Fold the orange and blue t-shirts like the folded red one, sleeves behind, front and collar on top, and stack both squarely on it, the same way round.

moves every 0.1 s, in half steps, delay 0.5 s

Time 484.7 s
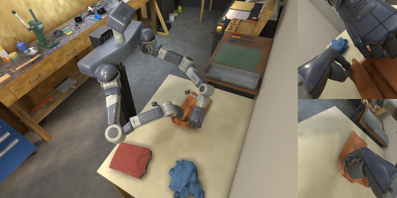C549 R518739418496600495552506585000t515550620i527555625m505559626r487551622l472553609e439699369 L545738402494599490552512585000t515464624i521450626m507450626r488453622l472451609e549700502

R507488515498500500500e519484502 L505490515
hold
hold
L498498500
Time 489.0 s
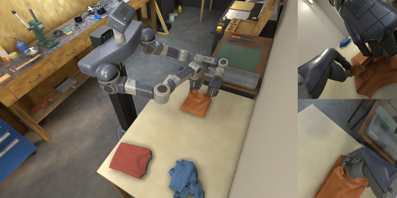C549 R557745481482594470549535580000t515551620i527554625m505558626r487551622l472552609e500684420 L585744465478590463547543577000t515464624i521450626m507450626r488453622l472451609e547712542

hold
hold
hold
hold
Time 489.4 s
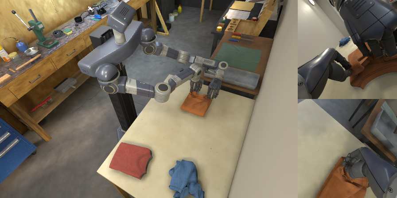C549 R559752484481593469548537580000t515551620i527554625m505558626r487551622l472552609e501687425 L586752467476589461546546576000t515464624i521449626m507450627r488453622l472451609e546714540

hold
R496498499 L498496498
R495498497
L495498497
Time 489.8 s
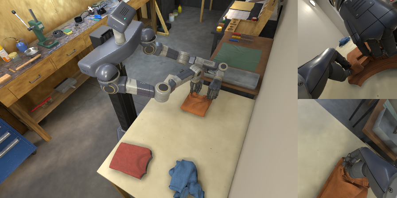C549 R559754484481593468548537579000t515551620i527554625m505558626r487551622l472552609e501688426 L586754467476588460546547576000t514463624i521449626m505450627r488453622l472451609e546714539

hold
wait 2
R496498501502500500500t505524485 L496498501502500500500t506462480i497525487
R496498501505500497500t503512493i493489495m500493496r500506501l499506501 L496500501505500497500t504473488i498514493m499505495r499493501l498494501
R498498498507500494500t501488502i494506499m499507498r500517501l499515501 L498500500509500494500t501499498i500493500m499488500r499483501l498483502
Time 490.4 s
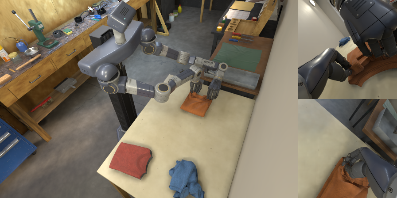C549 R559754484481593468548537579000t515551620i527554625m505558626r487551622l472552609e501688426 L586754467476588460546547576000t514463624i521449626m505450627r488453622l472451609e546714539

R498500498509500494500t500470505i496518501m500513499r500521500l500523500 L498500498509500494500t501518501i501480500m499478499r500471502l500476501
R496500501509500494500t503466505i499520500m500515499r501516499 L498498500509500494500t502522501i503480500m500481499r500480500l501481499
R498500500511500494500t501474503i499516501m500512501r501509499 L498498502511500494500t501520501i502481499m500485499r501491498l501488498e508488507
R498500502511500494500t500490500i499506500m500506500r500506499l501505499 L498500502513500493500t500508500i500492499r501496498l501493499
R498500502511500494500t500498500m500501500 L498500502512500491500t500501500
R499500504513500493500t500501500r500502500e492508481 L498500502512500491500m500499500r500497500l501498500
